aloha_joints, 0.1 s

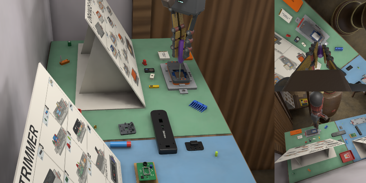R joints 45 9 37 101 0 33 105, 374 -341 921, -1 0 -100, -50 87 1, 14. Torso joints 246. Base. Camera 839 571 1418, -29 -80 -53, -94 33 2
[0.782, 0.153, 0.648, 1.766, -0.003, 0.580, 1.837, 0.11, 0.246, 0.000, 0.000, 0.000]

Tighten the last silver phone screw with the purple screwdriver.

[0.783, 0.149, 0.648, 1.768, 0.004, 0.583, 2.184, 0.04, 0.246, 0.000, 0.000, 0.000]
